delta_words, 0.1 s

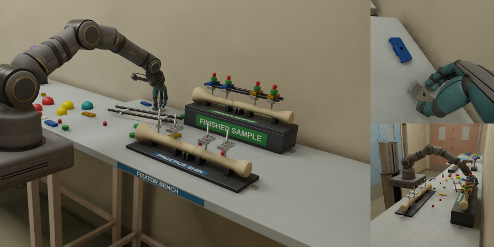R -79 402 1456, 0 100 0, 45 0 89, 31, tips 13 17 105, 20 60 106, 6 61 105. Base. Camera 423, 2 31 95, 100 -7 0

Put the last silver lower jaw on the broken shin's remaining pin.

R down 8 close 10t500505500i500493500m500494500 B500500500
